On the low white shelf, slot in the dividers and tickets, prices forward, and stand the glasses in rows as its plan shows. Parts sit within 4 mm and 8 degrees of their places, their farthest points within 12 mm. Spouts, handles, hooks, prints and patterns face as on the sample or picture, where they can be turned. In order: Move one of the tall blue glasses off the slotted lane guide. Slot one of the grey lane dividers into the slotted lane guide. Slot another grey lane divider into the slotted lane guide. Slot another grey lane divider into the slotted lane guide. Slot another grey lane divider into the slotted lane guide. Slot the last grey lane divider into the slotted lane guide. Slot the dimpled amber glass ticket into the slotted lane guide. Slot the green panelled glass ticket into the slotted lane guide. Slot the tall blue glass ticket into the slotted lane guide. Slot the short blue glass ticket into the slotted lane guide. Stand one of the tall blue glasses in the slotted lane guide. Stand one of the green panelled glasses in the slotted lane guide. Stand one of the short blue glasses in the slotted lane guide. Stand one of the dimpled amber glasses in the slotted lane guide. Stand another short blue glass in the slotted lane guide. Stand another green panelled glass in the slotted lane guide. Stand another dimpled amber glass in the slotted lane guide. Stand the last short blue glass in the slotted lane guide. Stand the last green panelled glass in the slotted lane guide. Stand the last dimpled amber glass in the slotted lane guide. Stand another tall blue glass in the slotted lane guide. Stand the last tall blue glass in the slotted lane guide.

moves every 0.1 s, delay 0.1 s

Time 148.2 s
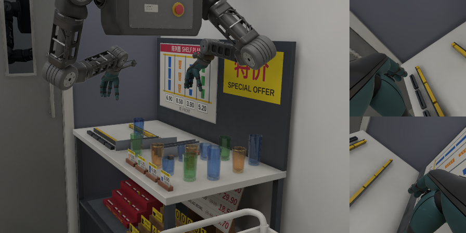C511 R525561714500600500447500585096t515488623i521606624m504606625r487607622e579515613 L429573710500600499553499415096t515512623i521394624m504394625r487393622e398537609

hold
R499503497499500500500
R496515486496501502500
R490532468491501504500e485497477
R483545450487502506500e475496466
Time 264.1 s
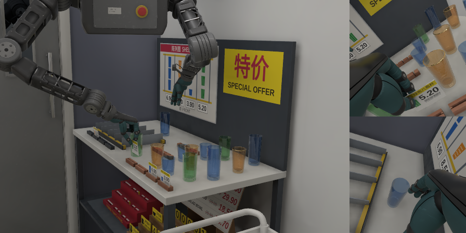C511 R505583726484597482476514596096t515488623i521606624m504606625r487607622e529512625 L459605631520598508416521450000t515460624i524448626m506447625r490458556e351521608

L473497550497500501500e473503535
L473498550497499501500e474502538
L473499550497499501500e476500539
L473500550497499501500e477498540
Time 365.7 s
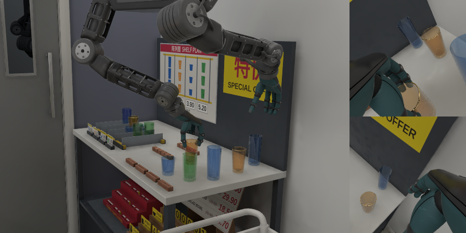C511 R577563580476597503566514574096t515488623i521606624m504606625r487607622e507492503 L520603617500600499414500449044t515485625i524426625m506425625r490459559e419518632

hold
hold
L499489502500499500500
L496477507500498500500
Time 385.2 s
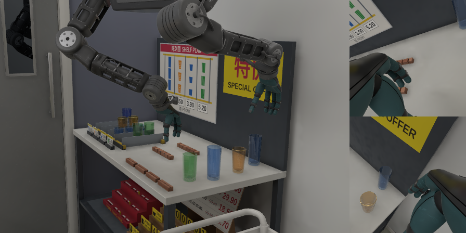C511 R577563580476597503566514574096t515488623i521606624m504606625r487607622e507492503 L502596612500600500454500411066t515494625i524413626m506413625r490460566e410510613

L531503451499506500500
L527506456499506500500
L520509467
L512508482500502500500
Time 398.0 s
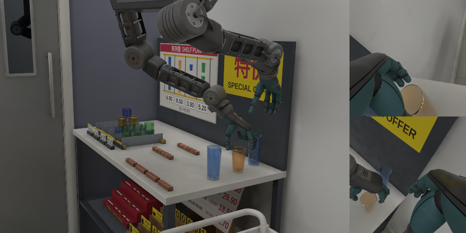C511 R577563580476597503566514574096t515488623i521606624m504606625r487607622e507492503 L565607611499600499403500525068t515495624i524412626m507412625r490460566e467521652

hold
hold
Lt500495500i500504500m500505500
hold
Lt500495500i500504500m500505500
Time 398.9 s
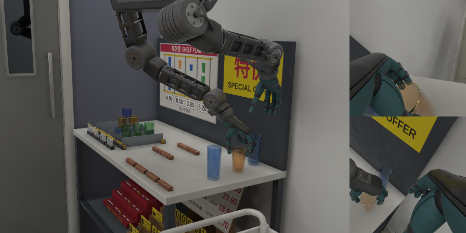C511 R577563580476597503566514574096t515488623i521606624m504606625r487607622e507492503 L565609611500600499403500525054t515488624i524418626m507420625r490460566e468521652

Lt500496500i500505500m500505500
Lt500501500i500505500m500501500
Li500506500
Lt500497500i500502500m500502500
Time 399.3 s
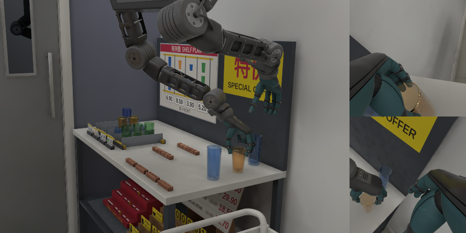C511 R577563580476597503566514574096t515488623i521606624m504606625r487607622e507492503 L565609611500600499403500525048t515487625i524424626m506423626r490460566e468521652

Lt500488499i499503499m500505499r500500498
Lt501481498i499505499m500508498r500500497
Lt501481497i499508499m500509498
L500496500t501481496i499510498m499510497r500500497
L500489500t501482497m499511497r500500497
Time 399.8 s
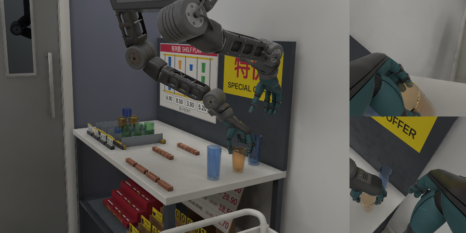C511 R577563580476597503566514574096t515488623i521606624m504606625r487607622e507492503 L564609611500600499403500525045t515484625i524425626m507424626r490460563e468521652

L500483500
L500481500r500499497
L501484500
hold
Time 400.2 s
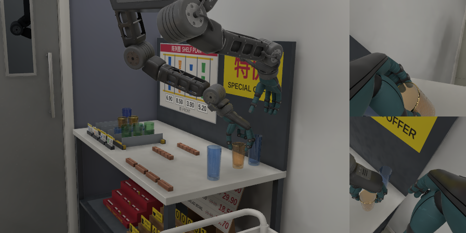C511 R577563580476597503566514574096t515488623i521606624m504606625r487607622e507492503 L564604611500600499403500525044t515485624i524426625m506425625r490459560e466521653

Li499508499r500499497
hold
hold
L497488503500499500500
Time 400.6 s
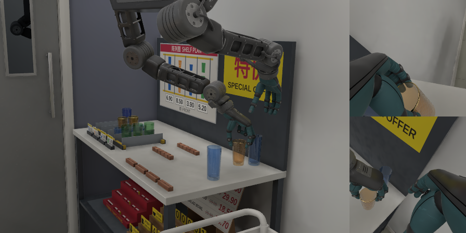C511 R577563580476597503566514574096t515488623i521606624m504606625r487607622e507492503 L565602611499600499403500525044t515485624i523426625m506425625r490458557e465521654

L492477507500497500500
L482471517500493500500e472500515
L472473525500489500500e461500516
L463477533501486500500e451498514
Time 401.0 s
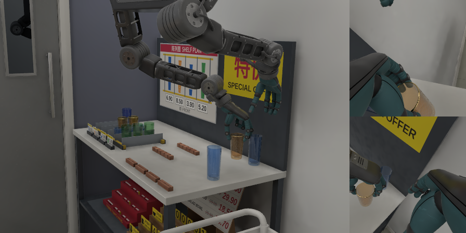C511 R577563580476597503566514574096t515488623i521606624m504606625r487607622e507492503 L562595614500600499402500521044t515485624i523426626m506425625r490458556e460521657

L458482537501484500500e447496511
L457488539500483501500
L456492541500482501500
L456495541500482500500
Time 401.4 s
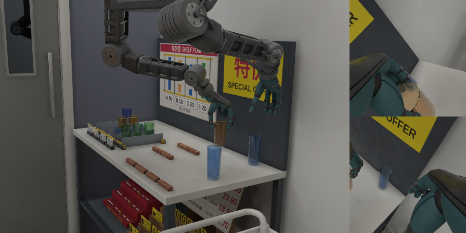C511 R577563580476597503566514574096t515488623i521606624m504606625r487607622e507492503 L546587627500600499400500500044t515485624i523426626m506425625r490458556e439520662

L455497540500482500500
L456498540500483500500
L456498540501483500500e459480506
L455498541501482501500
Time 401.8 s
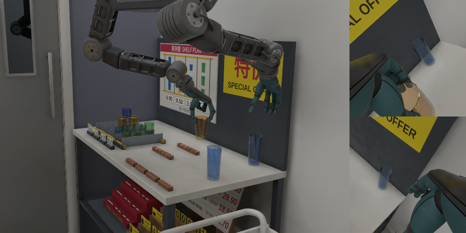C511 R577563580476597503566514574096t515488623i521606624m504606625r487607622e507492503 L528585643500600498403499476044t515485624i523426626m506425625r490458556e420514663

L456497541500482501500
L456498540500482500500
L456498540500483500500
L455498540500483500500e471471507
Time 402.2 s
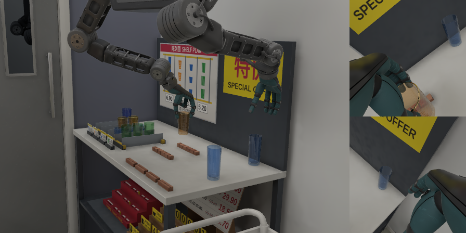C511 R577563580476597503566514574096t515488623i521606624m504606625r487607622e507492503 L510584659500600498412499453044t515485624i523426626m506425625r490458556e404504665

L456497541501482501500e474471509
L456498541501482501500
L456498540500482501500
L455498541500483500500
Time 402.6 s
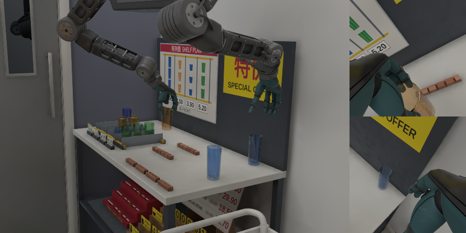C511 R577563580476597503566514574096t515488623i521606624m504606625r487607622e507492503 L492583675500600499426499433044t515485624i523426626m506425625r490458556e394493668

L455497541500483500500
L455498541501482500500e487469513
L456498541501482501500
L456498540500482501500
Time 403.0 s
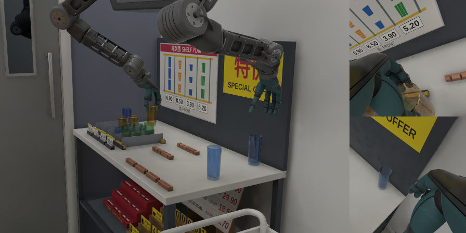C511 R577563580476597503566514574096t515488623i521606624m504606625r487607622e507492503 L474582692500600498444499417044t515485624i523426626m506425625r490458556e387480672

L455497540500482501500
L455497540500482500500
L455498541500483500500
L456498541500483500500
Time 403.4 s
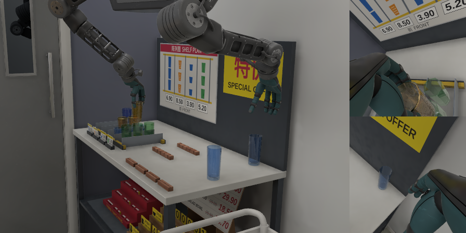C511 R577563580476597503566514574096t515488623i521606624m504606625r487607622e507492503 L457581708500600498467498406044t515485624i523426626m506425625r490458556e384468678

L456498541500482501500
L456501540500482501500
L457506539501483501500e503494506
L461517534501485501500e499513493
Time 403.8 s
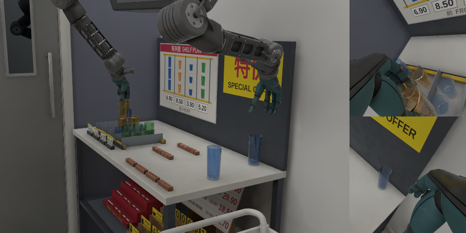C511 R577563580476597503566514574096t515488623i521606624m504606625r487607622e507492503 L439581724500600498490498400044t515485624i523426626m506425625r490458556e385460683

L468527529501487500500
L477542520500491500500
L485549513500494500500t500481497m501509498r500499500
L493546507
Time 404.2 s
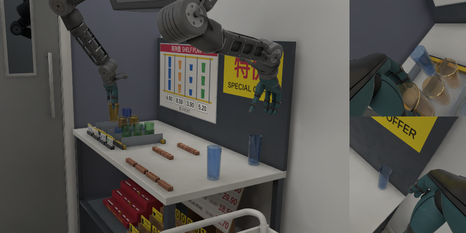C511 R577563580476597503566514574096t515488623i521606624m504606625r487607622e507492503 L425591736500600499509499400044t515485624i523426626m506425625r490458556e385470678

L498535503
L500520501
hold
hold
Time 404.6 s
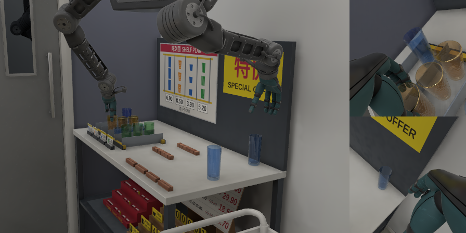C511 R577563580476597503566514574096t515488623i521606624m504606625r487607622e507492503 L424606738500600499511499401045t514485624i524426626m507424626r490457556e390486672

hold
L500499500500499500500
hold
hold
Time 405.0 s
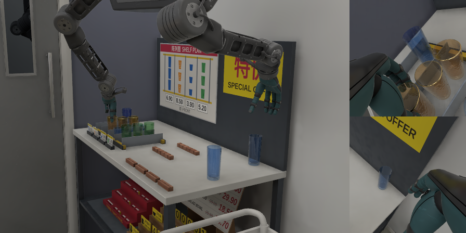C511 R577563580476597503566514574096t515488623i521606624m504606625r487607622e507492503 L424606738500600499512499401045t514484624i524426626m507424626r490457556e390486671

L500503500t502481497i499509498m499510497
L499506500500500501500
L500507500
L500506500t502486498i499507499m500507498
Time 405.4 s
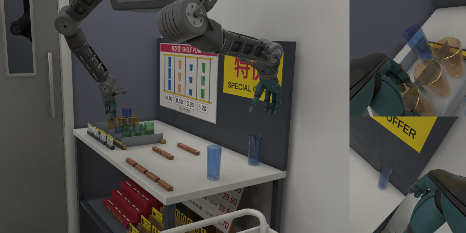C511 R577563580476597503566514574096t515488623i521606624m504606625r487607622e507492503 L423608738500600499512499401044t514485624i524426625m506425625r490457556e391487671

L500504500t500495500i500502500m500502500
Lt499501500i500499500m500499500
Lt499503500i500497500m500497500
L500500500t500504500i500495500m500495500
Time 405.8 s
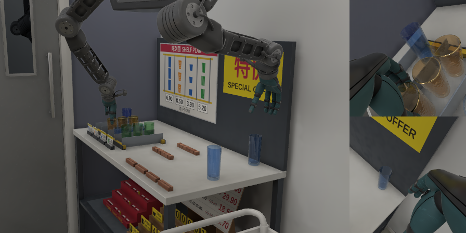C511 R577563580476597503566514574096t515488623i521606624m504606625r487607622e507492503 L423609738499600499512499401048t514487625i524425625m506423626r490457556e392489670

Lt500508500i500490500m500491500r500502504
Lt501504500i500492500m500493500r500501505
Li500496500r500501505
Lr500501505
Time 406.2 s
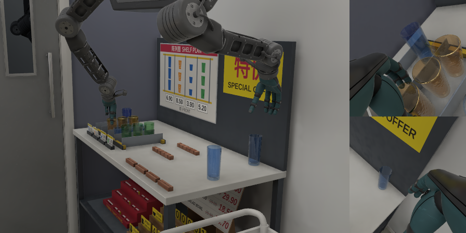C511 R577563580476597503566514574096t515488623i521606624m504606625r487607622e507492503 L423609738499600499512499401062t515493625i524415626m506415626r490458560e392489670

Lt500499500r500501505
Lr500501504
hold
hold
L500489499
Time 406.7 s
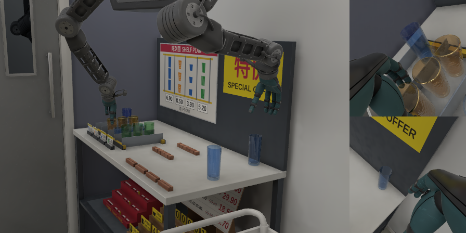C511 R577563580476597503566514574096t515488623i521606624m504606625r487607622e507492503 L423609738499600499512499401062t515492625i524415626m506415626r490460566e392489670

L502478497500502500500t500503500i500496500m500497500e488477509
L509471488500506500500
L518474477499511500500t500503500
L527480465499516500500
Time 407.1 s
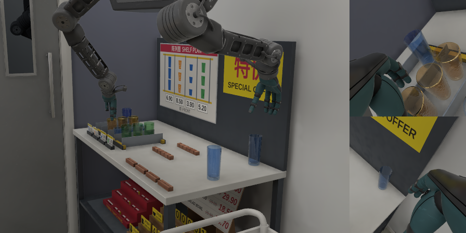C511 R577563580476597503566514574096t515488623i521606624m504606625r487607622e507492503 L425602736499600499508499400066t515493625i524412626m506412626r490460566e388482673

L531485461500519500500
L533490457500520499500e494488499
L534493456500521499500
L534495457500521499500
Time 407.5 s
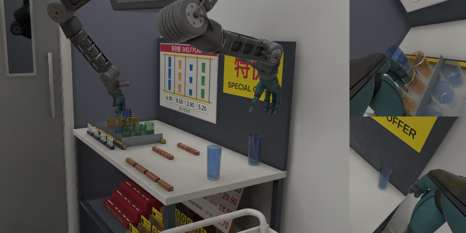C511 R577563580476597503566514574096t515488623i521606624m504606625r487607622e507492503 L436595721499600499484499401068t515495625i524412626m506412626r490460566e384474673

L534496457500521500500
L533497456499521500500
L534498457499521500500
L534499457499520499500e502508498
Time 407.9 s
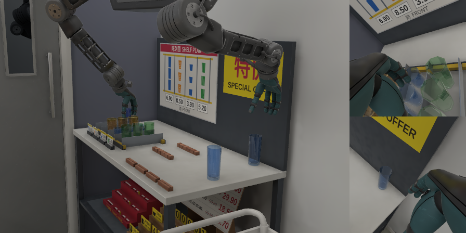C511 R577563580476597503566514574096t515488623i521606624m504606625r487607622e507492503 L450593704499600499456499410068t515495625i524412626m506412626r490460566e383475671

L534498457500520499500
L533498458500521500500
L533498457500521500500
L534498457500521500500
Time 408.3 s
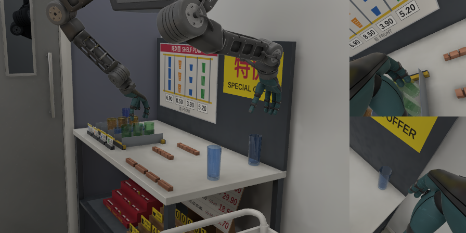C511 R577563580476597503566514574096t515488623i521606624m504606625r487607622e507492503 L463593687499600499433499426068t515495625i524412626m506412626r490460566e384479670

L533498456499521500500
L533498457499521500500
L533498458499520499500
L534498457500520499500e516519502
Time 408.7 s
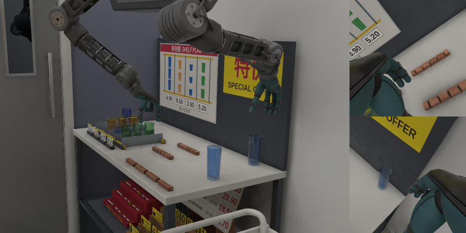C511 R577563580476597503566514574096t515488623i521606624m504606625r487607622e507492503 L477592670498600499414498448068t515495625i524412626m506412626r490460566e388485669

L534499457500521500500
L534498457500521500500
L533498457499521500500
L533498456499521500500
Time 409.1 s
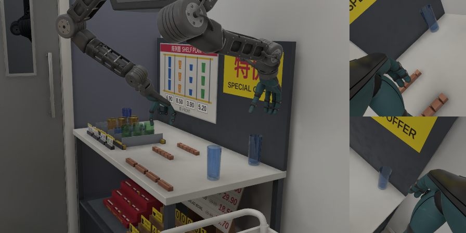C511 R577563580476597503566514574096t515488623i521606624m504606625r487607622e507492503 L490591653499600500403499475068t515495625i524412626m506412626r490460566e395493669

L534498458500521500500
L534498457500520500500
L533498457499520500500
L533498457499521500500e540522507
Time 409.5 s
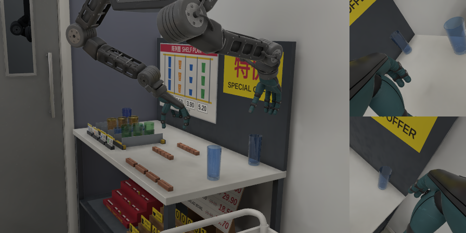C511 R577563580476597503566514574096t515488623i521606624m504606625r487607622e507492503 L504591635499600500400499503068t515495625i524412626m506412626r490460566e406502670

L533498458499521500500e544521507
L534499457500521499500e548520504
L534499456500521500500
L534499457500521500500
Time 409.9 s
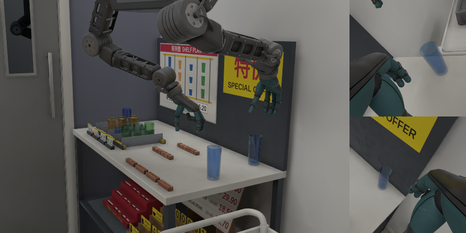C511 R577563580476597503566514574096t515488623i521606624m504606625r487607622e507492503 L517590618499600500405499531068t515495625i524412626m506412626r490460566e423511672

L534500458499520500500
L533502458499520500500
L532504459499519500500
L526506467500516500500
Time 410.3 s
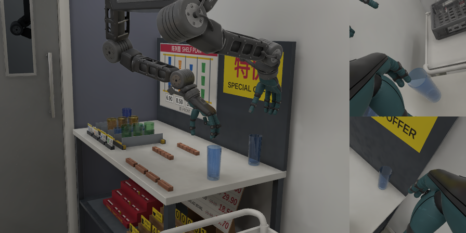C511 R577563580476597503566514574096t515488623i521606624m504606625r487607622e507492503 L530591601499600500418499557068t515495625i524412626m506412626r490460566e445517671

L517508477500511500500
L508506489500506500500
hold
L500501500499500500500
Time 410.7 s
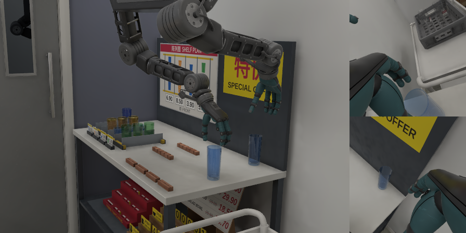C511 R577563580476597503566514574096t515488623i521606624m504606625r487607622e507492503 L538593591499600500429499570068t515495625i524412626m506412626r490460566e460518667

hold
hold
L500509500
L500518499
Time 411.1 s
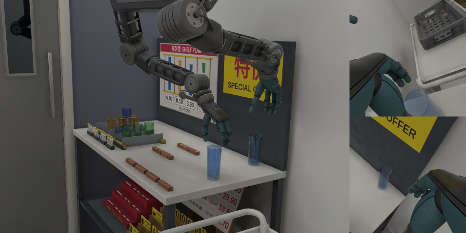C511 R577563580476597503566514574096t515488623i521606624m504606625r487607622e507492503 L538593591499600499429500570068t515495625i524412626m506412626r490460566e460518667

L499523499
L499521499
L500514500
hold
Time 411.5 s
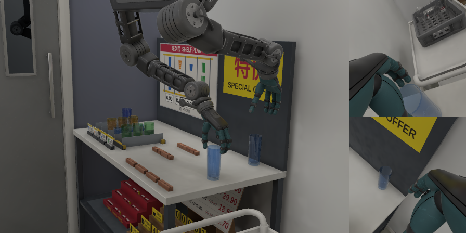C511 R577563580476597503566514574096t515488623i521606624m504606625r487607622e507492503 L538601591499600499429500570068t515495625i524412626m506412626r490460566e461519665

hold
Lt500496500i500504500m500505500
hold
Li500504500m500505500
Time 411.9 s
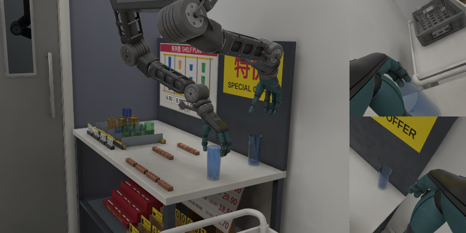C511 R577563580476597503566514574096t515488623i521606624m504606625r487607622e507492503 L538603591499600499429500570067t515494625i524412626m506413626r490460566e461519664

Lt500497500i500505500m500505500
Lt500497500m500505500
Lt500496500i500505500m500505500
Lt500496500i500505500m500506500
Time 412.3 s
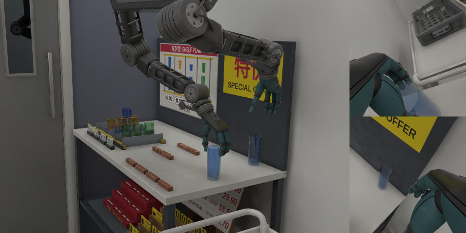C511 R577563580476597503566514574096t515488623i521606624m504606625r487607622e507492503 L538603591499600499429500570055t515490625i524419626m506420626r490460566e461519664

Lt500496500i500505500m500506500
Lt500496500i500505500m500502500
Lt500501500i500505500m500500499
Lt500499500i500501500m500502499
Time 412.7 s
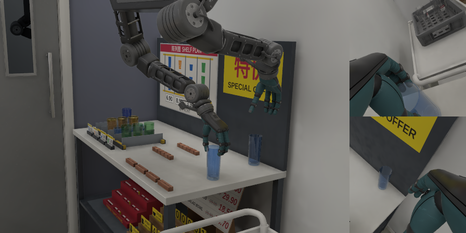C511 R577563580476597503566514574096t515488623i521606624m504606625r487607622e507492503 L538603591499600499429500570048t515487625i524424626m506424626r490460566e461519664

Lt500492499i500503499m500506499r500500499
Lt501484498i499505499m500508498r500500497
Lt501480497i499508499m500509498
L500498500i499508499r500500497
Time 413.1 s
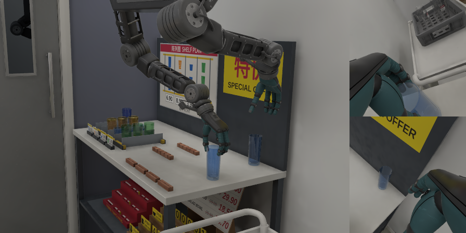C511 R577563580476597503566514574096t515488623i521606624m504606625r487607622e507492503 L538603591499600499429500570046t515487625i524425625m506426625r490460565e461519664

L500492500t501481497i499510498m500510497r500500497
L500485500
L500481500r500500497
L500482500
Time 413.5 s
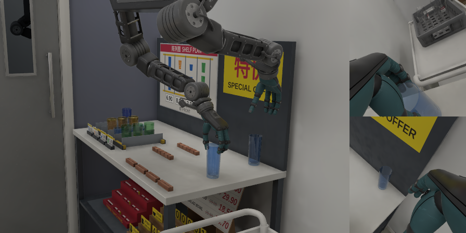C511 R577563580476597503566514574096t515488623i521606624m504606625r487607622e507492503 L538600591499600499429500570045t515486624i524426625m506426625r490460561e460519665

L500488500r500499497
hold
hold
Lr500499498
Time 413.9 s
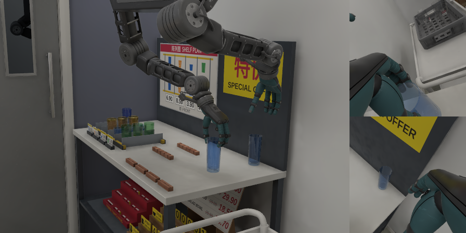C511 R577563580476597503566514574096t515488623i521606624m504606625r487607622e507492503 L538595591499600499429500570045t515486624i524426625m506426625r490459558e459518667

hold
L499494502500499500500
L496484506500497500500e493497509
L489475516500493500500
